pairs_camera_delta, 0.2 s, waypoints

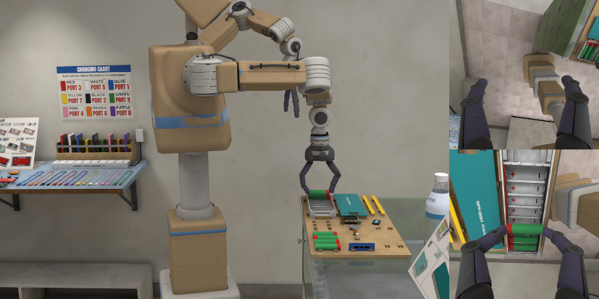R 305 126 1790, 3 98 21, -100 1 9, 60, tips 0 -38 146, 0 39 146. L 247 -143 2065, 3 98 22, 16 21 -96, 126, tips 0 75 146, 0 -74 147. Base. Camera 580, -3 -98 -22

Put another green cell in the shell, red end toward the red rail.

R: position x=+0 y=+1 z=-1 grip=-15 thumb thumb_x=+0 thumb_y=+11 thumb_z=-2 index index_x=+0 index_y=-16 index_z=-3 | L: position x=+0 y=+0 z=+0 | base forward=+0 left=+0 turn_left=+0.0
